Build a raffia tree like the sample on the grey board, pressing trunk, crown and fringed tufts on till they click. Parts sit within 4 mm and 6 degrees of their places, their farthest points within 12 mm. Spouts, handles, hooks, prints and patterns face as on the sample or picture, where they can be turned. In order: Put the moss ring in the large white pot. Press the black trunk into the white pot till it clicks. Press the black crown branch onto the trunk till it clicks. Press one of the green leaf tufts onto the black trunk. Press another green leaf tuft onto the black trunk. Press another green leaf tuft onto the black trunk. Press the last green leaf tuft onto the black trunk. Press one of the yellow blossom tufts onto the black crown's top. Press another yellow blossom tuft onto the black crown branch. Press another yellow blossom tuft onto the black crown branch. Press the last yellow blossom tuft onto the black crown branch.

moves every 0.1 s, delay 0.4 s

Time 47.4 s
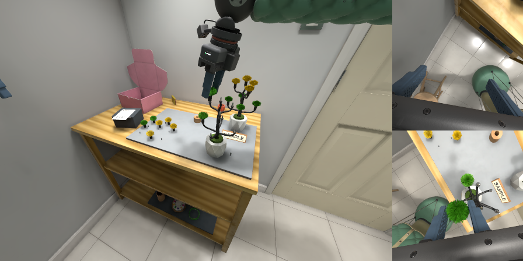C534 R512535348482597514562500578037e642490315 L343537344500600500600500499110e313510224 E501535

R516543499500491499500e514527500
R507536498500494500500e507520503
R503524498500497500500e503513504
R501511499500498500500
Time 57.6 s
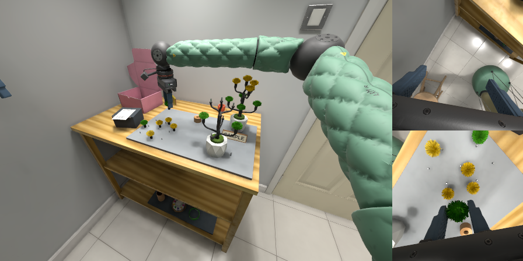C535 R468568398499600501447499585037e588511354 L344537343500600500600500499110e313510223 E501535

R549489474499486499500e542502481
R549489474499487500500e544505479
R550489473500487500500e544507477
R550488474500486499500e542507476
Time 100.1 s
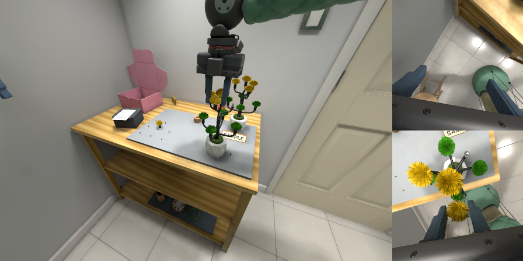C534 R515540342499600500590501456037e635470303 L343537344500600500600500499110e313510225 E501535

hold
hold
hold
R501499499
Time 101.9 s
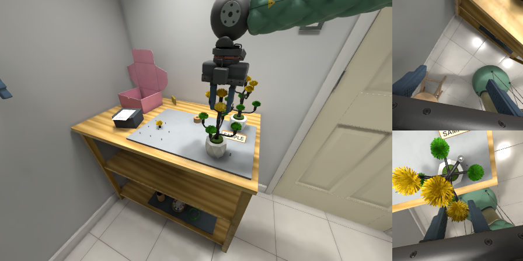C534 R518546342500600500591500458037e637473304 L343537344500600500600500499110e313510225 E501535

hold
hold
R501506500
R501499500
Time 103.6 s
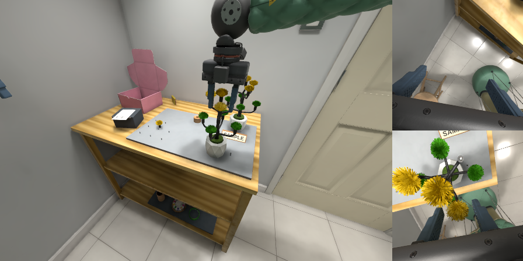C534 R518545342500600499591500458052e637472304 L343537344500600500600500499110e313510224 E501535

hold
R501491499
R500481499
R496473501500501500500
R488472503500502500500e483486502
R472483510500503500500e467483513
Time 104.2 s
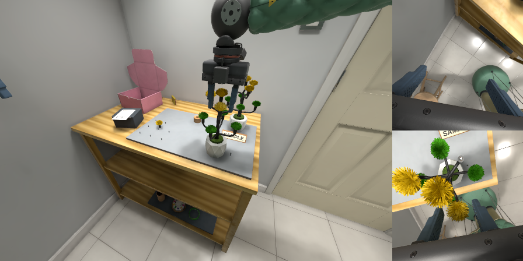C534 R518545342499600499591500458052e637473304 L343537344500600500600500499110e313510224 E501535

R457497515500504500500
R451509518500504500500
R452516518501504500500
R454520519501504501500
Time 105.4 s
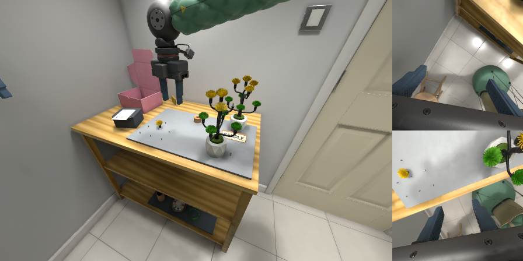C535 R476548361500600499585500447052e595465324 L344537344500600500600500499110e313510224 E501535

R478524542501503500500
R480529541501503500500
R483533537501504501500e466529521
R487539530501504501500
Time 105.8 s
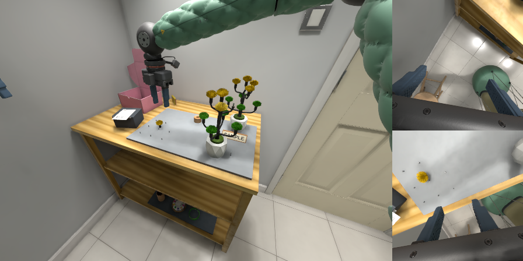C535 R462558378500600499582500443052e578473334 L344537343500600500600500499110e314510224 E501535

R490541522501503500500
R495536512501502500500
R499525505501502501500
R501511501
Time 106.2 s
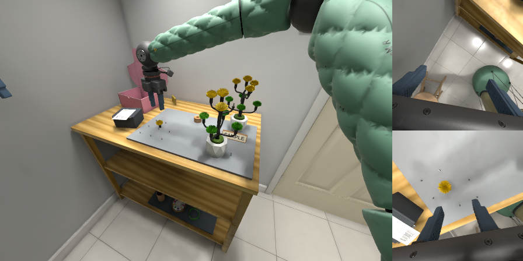C535 R453570395500600499579500439052e565483343 L344537343500600500600500499110e314510224 E501535

R501502499500500500500
hold
hold
hold
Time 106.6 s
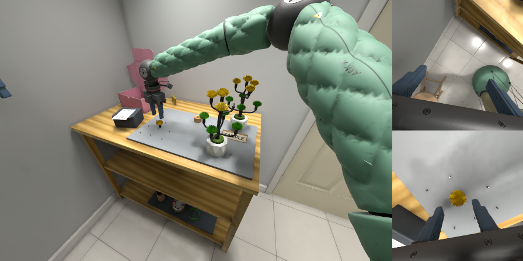C535 R449586401499600500577500436052e559491348 L344537343500600500600500499110e314510223 E501535

hold
R502505500
R503512500
R503517500
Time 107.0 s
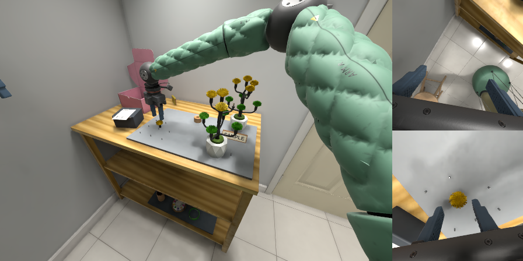C535 R449587402500600499577500436052e559492348 L344537343500600500600500499110e314510224 E501535

R501516499
R501515499
R501512499
R501506499
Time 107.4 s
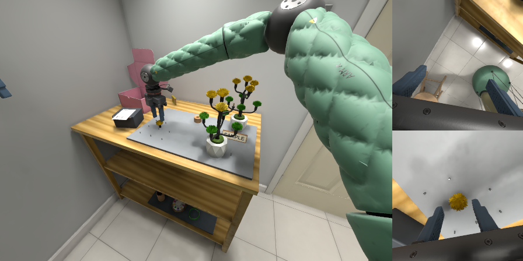C535 R450590402500600500577500436052e559494349 L344537343500600500600500499110e314510224 E501535

R501501499501500500500
hold
R501498499500500500468
hold
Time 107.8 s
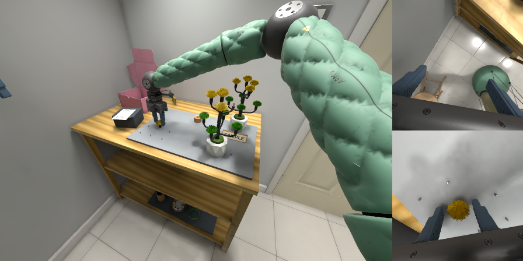C535 R450597402500600499577500436052e558497351 L344537343500600500600500499110e314510224 E501535

hold
hold
hold
hold
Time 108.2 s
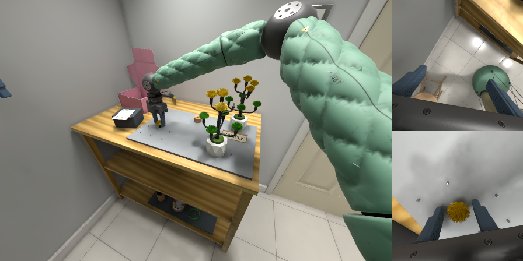C535 R450597402500600500577500436052e558497351 L344537343500600500600500499110e314510224 E501535

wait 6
R501490499
R505481499
R518473501
R533470503
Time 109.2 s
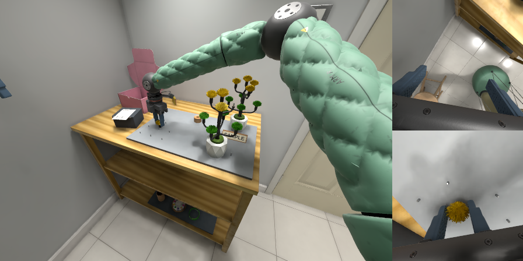C535 R450597402500600500577500436037e558497351 L344537343500600500600500499110e314510224 E501535

R544470505
R548472505e533489492
R550474506
R549475505
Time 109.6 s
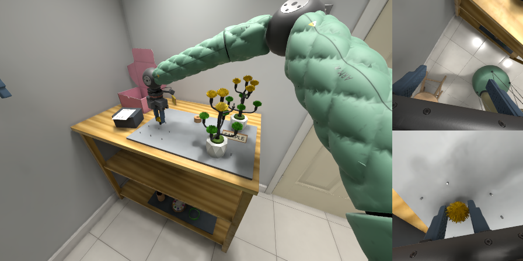C535 R453591402500600500577500436037e561494349 L344537343500600500600500499110e314510223 E501535

R550476502
R550475499
R549473493
R548472486
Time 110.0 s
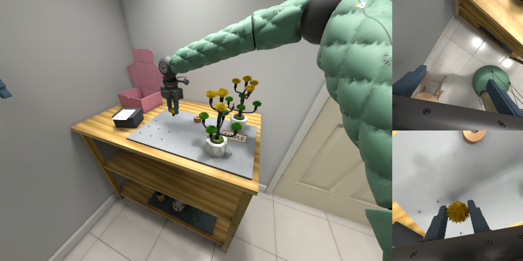C535 R472579405499600500577501436037e578487344 L344537343500600500600500499110e313510224 E501535

R545472479e535487477
R540473474e532487476
R536472468
R534473464
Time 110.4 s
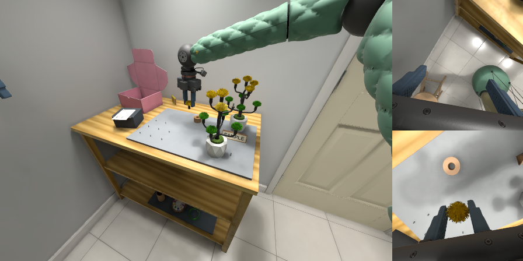C535 R493569405499600500577500436037e597483337 L344537343500600500600500499110e313510223 E501535

R530474460
R527475457
R523476456
R522476454e524491470
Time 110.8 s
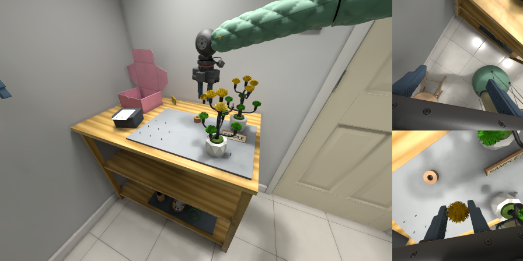C535 R510558395499600500577501436037e614476325 L343537343500600500600500499110e313510224 E501535

R521477455
R519478457
R515484466
R511489477
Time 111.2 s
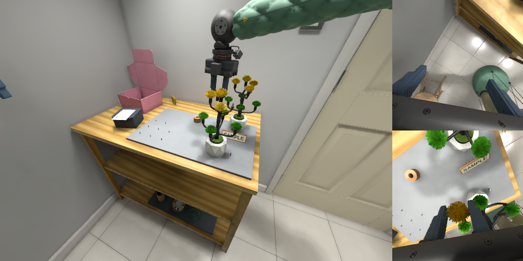C535 R522547377499600500577501436037e629473311 L343537343500600500600500499110e313510224 E501535

R506494488
R501497496
hold
hold
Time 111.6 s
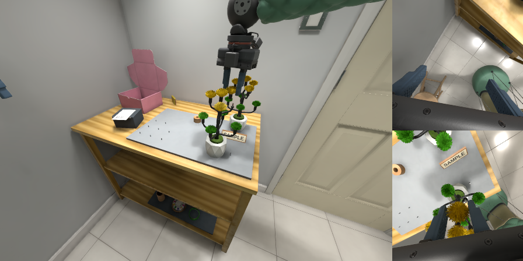C534 R530539360499600500577501436037e640470298 L343537344500600500600500499110e313510225 E501535

R502504499
R502509500
R501511500
R501510499e495500506
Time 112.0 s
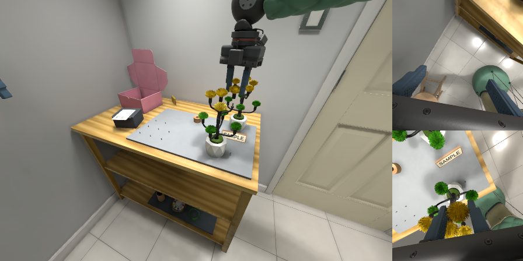C535 R531537357500600500577500436037e641470296 L343537344500600500600500499110e313510224 E501535

R501509499
R501508499
R500509499
R500509499
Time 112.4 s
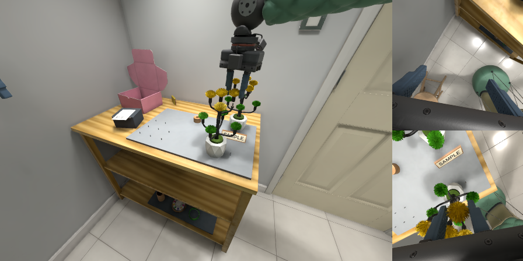C534 R531541358500600500577500436037e642471297 L343537344500600500600500499110e313510224 E501535

R500510498
R500514498
hold
R499514499
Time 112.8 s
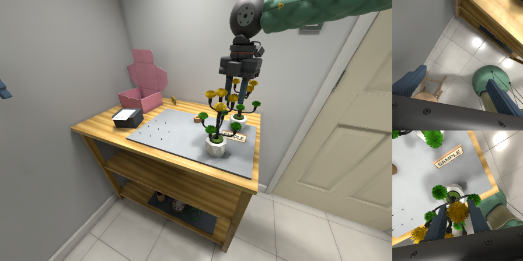C534 R531545358500600500577500436037e641472298 L343537344500600500600500499110e313510224 E501535

hold
hold
R500506498
R500499498
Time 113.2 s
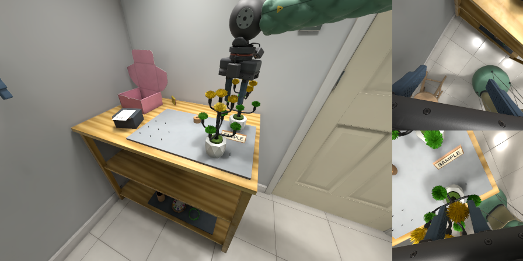C534 R531546358500600501577500436037e641472299 L343537344500600500600500499110e312511225 E501535

R500497498
R500496498
hold
hold
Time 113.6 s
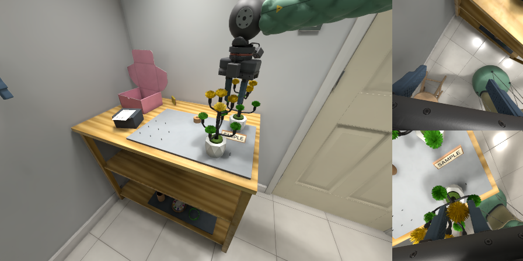C534 R531545358500600500577500436037e641472299 L343537344500600500600500499110e312510225 E501535

hold
hold
R501497499500501501515
R501498499
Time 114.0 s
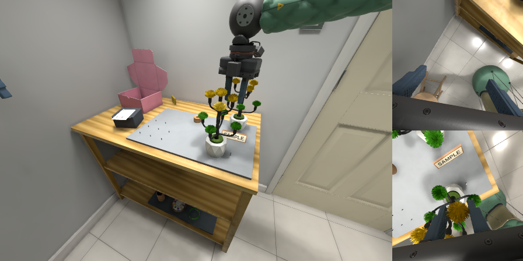C535 R531545357500600500577500436037e642472298 L343537344500600500600500499110e313510224 E501535

hold
R501497499
R501493499
R502487499
R502481499e495493497
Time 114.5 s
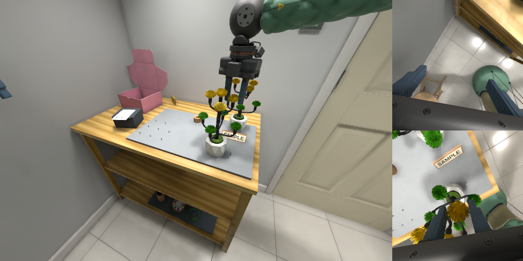C535 R531545357500600500576500435049e642472298 L343537344500600500600500499110e313510224 E501535

R501476499
R500469498
R501465499
R502463499
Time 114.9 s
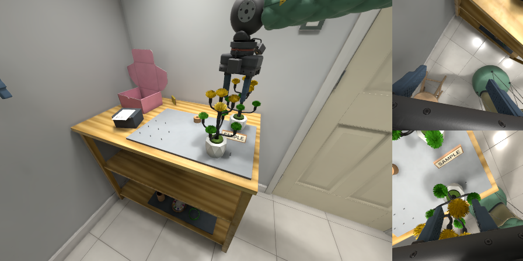C535 R531542357499600500576500435052e642472297 L343537344500600500600500499110e313510224 E501535

R502466499
R501472499e492491498
R501481499
R501489499
